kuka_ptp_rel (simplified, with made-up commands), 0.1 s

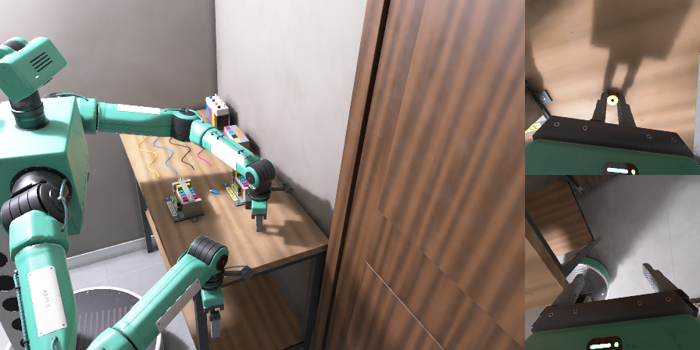R joints 26 72 -28 123 -105 98 -140, 440 -405 32, 0 0 -100, 0 -100 0, 110. L joints 79 1 -86 65 77 -89 47, 652 -87 13, 1 0 -100, -29 -96 -1, 19. Torso joints 549. Base. Camera 353 -1123 961, 23 79 -57, 97 -26 3

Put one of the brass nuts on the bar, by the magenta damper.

L: PTP_REL {A1 0.43, A2 0.04, A3 0.30, A4 0.20, A5 0.26, A6 -0.49, A7 0.09}
L: GRIP(0.0)
